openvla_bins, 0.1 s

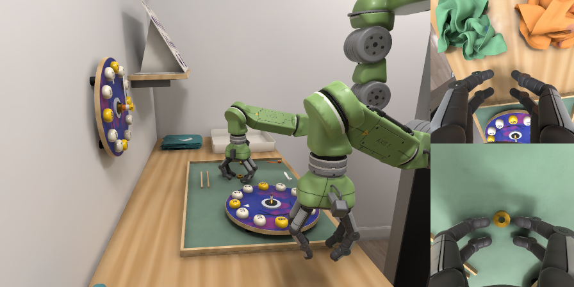R 87 138 1107, 2 96 29, 88 12 -47, 35, tips 18 -26 131, 18 26 131, -18 25 130, -18 -26 131. L 192 189 535, 2 96 29, -99 -1 12, 29, tips 19 23 147, 18 -23 146, -18 -23 146, -18 22 146. Base. Camera 463, -2 -96 -29

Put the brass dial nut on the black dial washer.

128 129 128 128 128 128 72 128 128 128 128 128 128 128 128 128 128 128 128 128 128 128 128 128 128 59 128 128 128 128 128 128 128 128 128 128 128 128 128 128 128
